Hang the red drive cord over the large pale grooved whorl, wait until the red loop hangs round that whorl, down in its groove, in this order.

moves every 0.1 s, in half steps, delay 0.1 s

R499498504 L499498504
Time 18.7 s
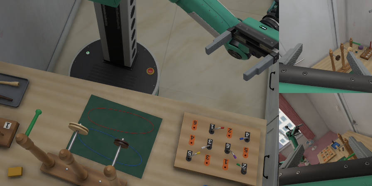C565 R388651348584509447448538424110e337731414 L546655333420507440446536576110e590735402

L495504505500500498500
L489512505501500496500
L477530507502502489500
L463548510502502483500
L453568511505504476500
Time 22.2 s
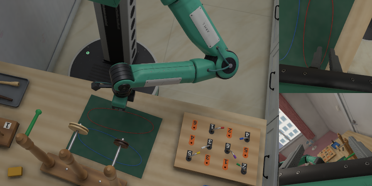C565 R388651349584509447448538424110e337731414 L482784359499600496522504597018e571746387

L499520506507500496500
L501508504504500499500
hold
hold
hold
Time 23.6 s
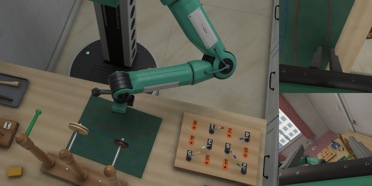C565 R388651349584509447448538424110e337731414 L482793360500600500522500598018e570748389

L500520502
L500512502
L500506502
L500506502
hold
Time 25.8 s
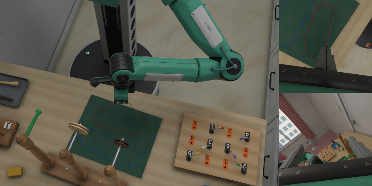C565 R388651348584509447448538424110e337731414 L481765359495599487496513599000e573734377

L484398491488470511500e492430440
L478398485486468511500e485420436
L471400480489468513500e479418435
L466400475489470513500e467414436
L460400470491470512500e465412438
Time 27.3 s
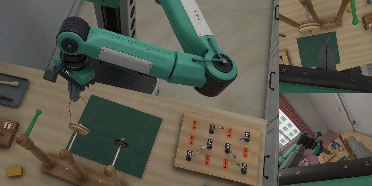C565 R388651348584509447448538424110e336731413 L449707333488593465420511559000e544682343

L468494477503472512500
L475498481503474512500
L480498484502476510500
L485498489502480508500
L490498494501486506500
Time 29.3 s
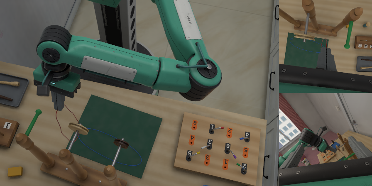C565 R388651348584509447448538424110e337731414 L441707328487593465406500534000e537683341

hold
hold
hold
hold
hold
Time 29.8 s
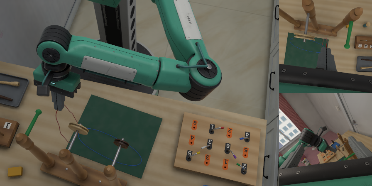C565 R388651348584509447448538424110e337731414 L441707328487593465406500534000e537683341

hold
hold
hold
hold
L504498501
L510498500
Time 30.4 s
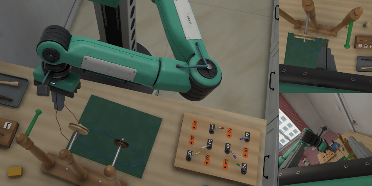C565 R388651348584509447448538424110e337731414 L441707327487593465406500534000e537683341

L518500498
L526500496
L529500493
L531500493
L531500491
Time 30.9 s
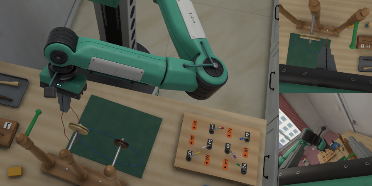C565 R388651348584509447448538424110e337731414 L447707326487593465406500534000e543684343

L533500490
L538502487
L542502486
L545502483
L545504482
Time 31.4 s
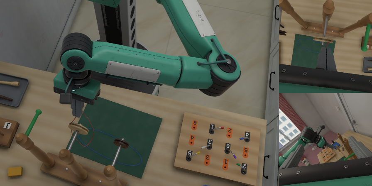C565 R388651348584509447448538424110e337731414 L457708322487593465406500534000e553685347

L545512480
L541520482500498500500
L532528487
L521534491
L513534495
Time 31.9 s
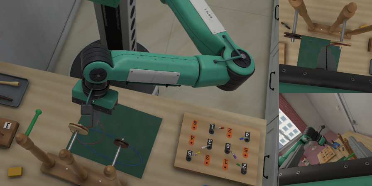C565 R388651348584509447448538424110e337731414 L467713317487593465406500534000e562689351

L506530499
L502522502
L501514504
hold
L498500502
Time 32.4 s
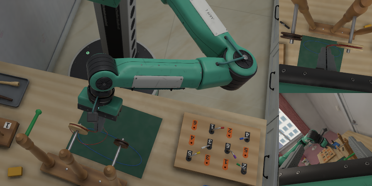C565 R388651348584509447448538424110e337731414 L468720316488593465406500534000e564691352

hold
hold
hold
L500498502500500500518
hold
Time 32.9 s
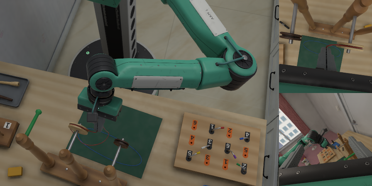C565 R388651348584509447448538424110e337731414 L468720316488593465406500534000e564691352

hold
hold
hold
hold
L509486510
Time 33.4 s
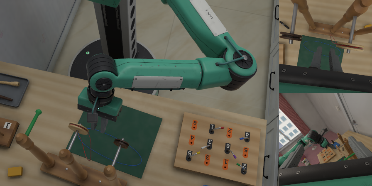C565 R388651348584509447448538424110e337731414 L468720316488593465406500534018e564691352

L519470520500500500540
L532446534498500500540
L543430546500500500540
L548420550500500500529e538464522
L546426547e536462523
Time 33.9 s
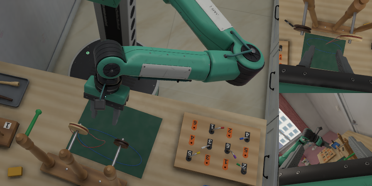C565 R388651348584509447448538424110e337731414 L476708324487593465406500534068e571685357

L535444535e524476515
L522464524e512488509
L509484512
R498498502 L501494504
hold
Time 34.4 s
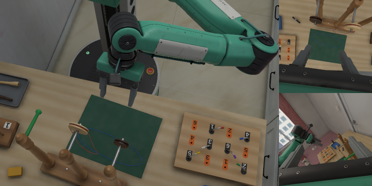C565 R388651348584509447448538424110e337731414 L482698330487593465406500534070e575681359

hold
L501498504
hold
hold
hold
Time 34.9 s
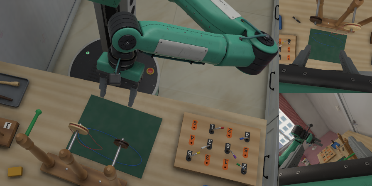C565 R388651349584509447448538424110e337731414 L482698330487593465406500534070e575681359

hold
hold
hold
hold
hold
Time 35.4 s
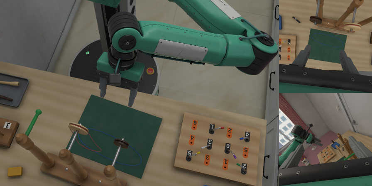C565 R388651348584509447448538424110e337731414 L482698330487593465406500534070e575681359

hold
hold
hold
hold
hold
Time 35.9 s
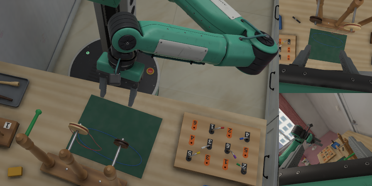C565 R388651348584509447448538424110e337731414 L482698330487593465406500534070e575681359

hold
hold
hold
hold
hold
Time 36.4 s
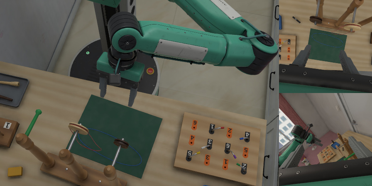C565 R388651348584509447448538424110e337731414 L482698330487593465406500534070e575681359

hold
hold
hold
hold
hold
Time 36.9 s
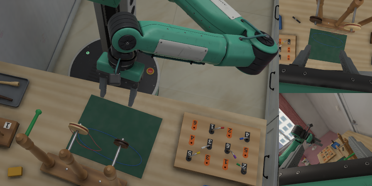C565 R388651348584509447448538424110e337731414 L482698330487593465406500534070e575681359

hold
hold
hold
hold
hold
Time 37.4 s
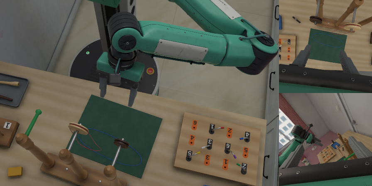C565 R388651348584509447448538424110e337731414 L482698330487593465406500534070e575681359

done
